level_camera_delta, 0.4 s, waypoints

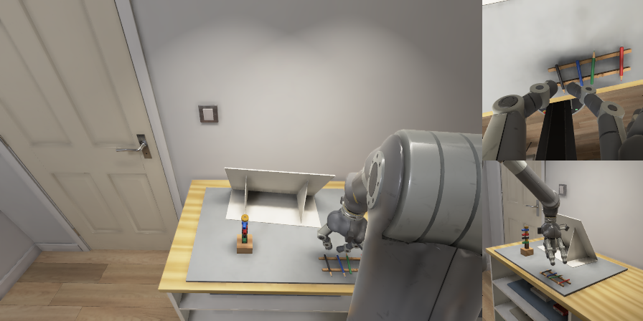R 329 662 395, 0 100 0, 95 0 -31, 13, tips 0 -20 176, 30 124 157, 0 17 178, -30 126 156. Base. Camera 1574, 0 59 81, 100 0 0

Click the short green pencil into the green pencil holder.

R549525491500500500500t500500500i500500500m500500500r500499501 B500500500
